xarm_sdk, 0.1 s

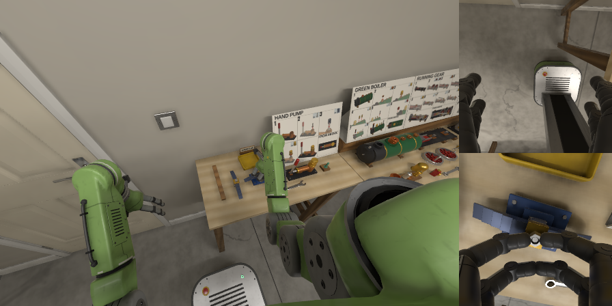R 484 -319 47, 0 -1 -100, 30 -95 1, 8, tips 19 -12 130, 18 12 130, -18 6 129, -18 -6 129. L 402 221 173, 0 0 -100, 0 -100 0, 126, tips 18 74 147, 18 -74 147, -18 -74 147, -18 74 147. Base. Camera 106 -23 775, 61 -19 -77, -30 -95 0
right.set_servo_cartesian([483.6, -319.3, 46.9, 179.6, 0.0, 17.5])
right.set_gripper_position(52)
right.move_thumb(18.7, -11.6, 130.2)
right.move_index(18.4, 12.1, 130.2)
right.move_middle(-18.4, 5.9, 129.0)
right.move_ring(-18.4, -5.9, 129.2)
left.set_servo_cartesian([402.3, 221.3, 172.8, -180.0, 0.1, 0.0])
left.set_gripper_position(850)
left.move_thumb(18.4, 74.0, 146.6)
left.move_index(18.4, -74.1, 146.5)
left.move_middle(-18.4, -74.1, 146.5)
left.move_ring(-18.4, 74.1, 146.5)
base.move(0.0, 0.0, 0.0)

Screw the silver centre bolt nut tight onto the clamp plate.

right.set_servo_cartesian([483.5, -319.3, 47.7, 179.6, 0.0, 18.1])
right.set_gripper_position(0)
right.move_thumb(18.6, -4.3, 125.8)
right.move_index(18.4, 1.1, 124.7)
right.move_middle(-18.4, -3.8, 123.2)
right.move_ring(-18.4, 3.6, 123.2)
left.set_servo_cartesian([402.2, 221.2, 172.8, -180.0, 0.1, 0.0])
base.move(0.0, -0.2, 0.0)
